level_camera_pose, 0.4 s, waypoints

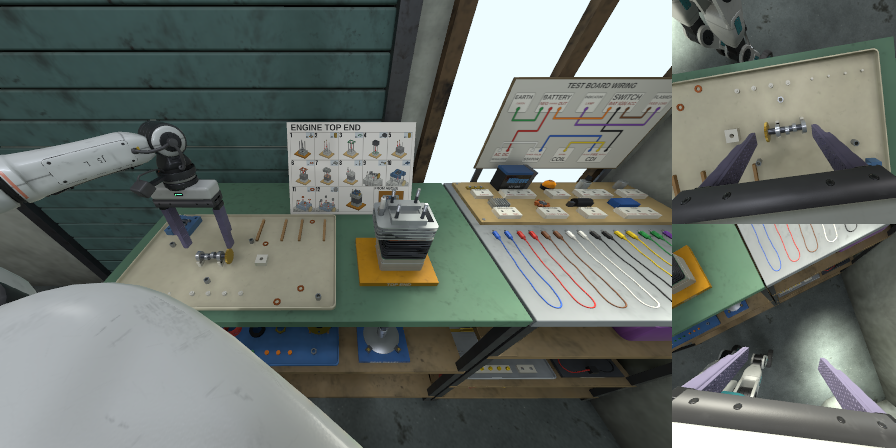R 438 206 25, 0 100 0, 83 0 -56, 128. L -331 423 400, 0 99 -11, -100 0 1, 101. Base. Head 34 42. Camera 505, 0 67 74, 100 0 0
R609552256500600500583500444128 L417606350500599489400500501101 B500500500 E500500

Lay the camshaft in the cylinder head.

R610552256 L417616350500599489400500499101
